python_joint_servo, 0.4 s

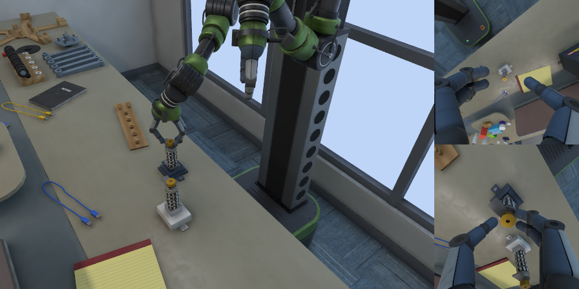R joints -36 13 67 -40 -71 -96, 500 -2 142, -1 0 -100, -79 61 1, 30, tips 0 -24 146, 12 23 146, -12 23 147. L joints 5 3 135 -28 -106 -150, 443 302 458, 0 0 -100, 64 77 0, 55, tips 0 37 134, 12 -35 135, -12 -36 135. Torso joints 833. Base. Camera 904 810 848, -46 -62 -63, -81 59 1
right.servo_j([-0.622, 0.219, 1.167, -0.701, -1.244, -1.679])
right.gripper.move(0.030)
right.move_thumb(0.000, -0.024, 0.146)
right.move_index(0.012, 0.023, 0.146)
right.move_middle(-0.012, 0.023, 0.147)
left.servo_j([0.082, 0.059, 2.353, -0.496, -1.846, -2.620])
left.gripper.move(0.055)
left.move_thumb(0.000, 0.037, 0.134)
left.move_index(0.012, -0.035, 0.135)
left.move_middle(-0.012, -0.036, 0.135)
torso.move(0.833)
base.move(0.000, 0.000, 0.000)

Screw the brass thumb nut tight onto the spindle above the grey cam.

right.servo_j([-0.542, 0.099, 1.313, -0.370, -0.791, -2.560])
left.servo_j([0.082, 0.059, 2.352, -0.497, -1.845, -2.619])
